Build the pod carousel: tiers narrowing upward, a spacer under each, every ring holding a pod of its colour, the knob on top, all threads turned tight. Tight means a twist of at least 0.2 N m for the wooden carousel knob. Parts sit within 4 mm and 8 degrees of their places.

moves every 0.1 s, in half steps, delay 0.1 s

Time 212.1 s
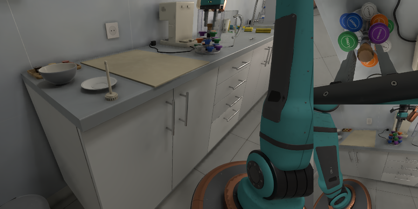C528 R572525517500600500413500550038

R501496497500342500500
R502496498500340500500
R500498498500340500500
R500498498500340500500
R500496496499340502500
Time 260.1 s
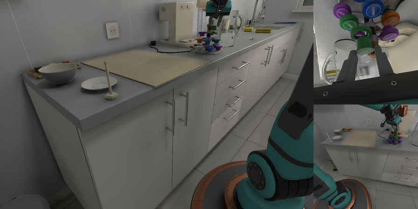C528 R576523509509574567401500514033

R504534497
R502532498
R501526496500500500512
R501514496
hold
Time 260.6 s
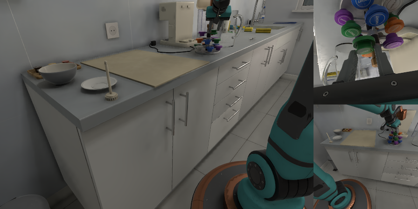C528 R576529509509574567401500514045

hold
R500498498
hold
hold
R499490494
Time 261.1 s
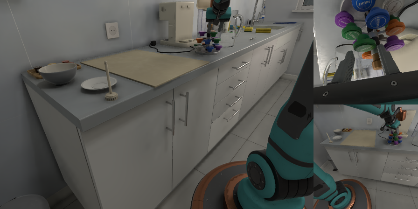C528 R576530509509574567401500514045

R498480488
R497462478
R497444466
R496424454
R494408444
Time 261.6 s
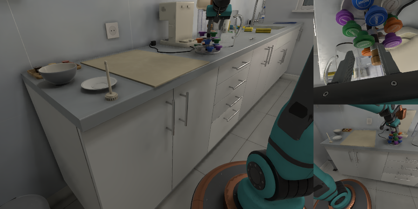C528 R576525506509574567401500514045

R492406443
R493416449
R494434458
R496454470
hold
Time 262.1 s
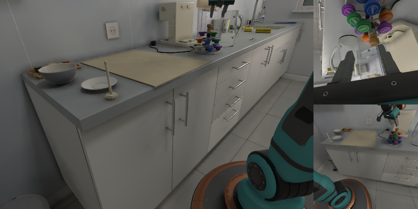C528 R575510497509574567401500514045

R501486490
hold
hold
hold
hold
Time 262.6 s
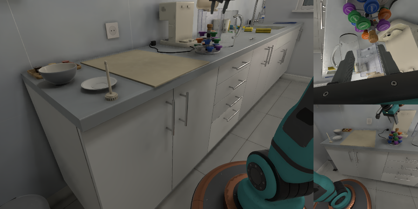C528 R574508496509574567401500514045

hold
hold
hold
hold
hold
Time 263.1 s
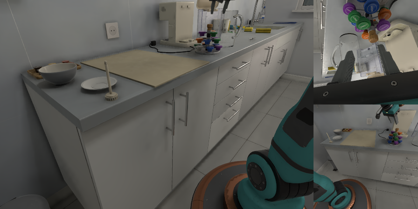C528 R574508496509574567401500514045

hold
hold
hold
hold
hold
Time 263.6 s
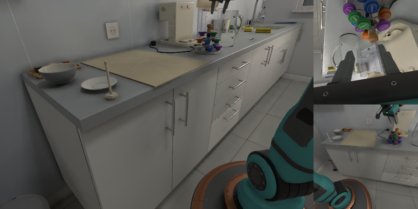C528 R574508496509574567401500514045

hold
hold
hold
hold
hold
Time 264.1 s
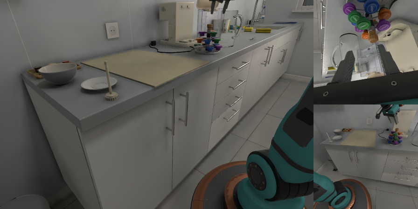C528 R574508496509574567401500514045

done
